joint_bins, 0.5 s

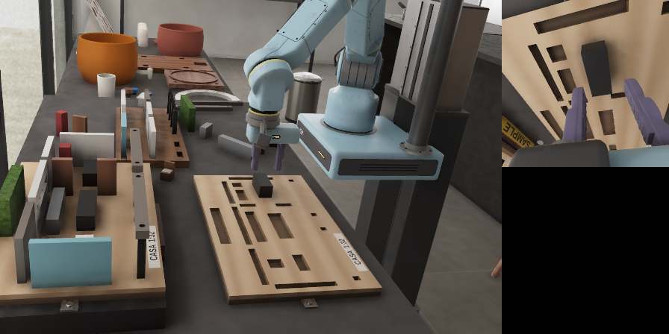R joints -64 44 -27 97 12 52 101, 434 389 80, 0 0 -100, -100 0 0, 39. Torso joints 498. Base. Camera 715 1365 508, -24 -89 -40, -97 22 11

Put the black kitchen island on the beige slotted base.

128 128 128 128 128 128 128 138 128 128 150 128
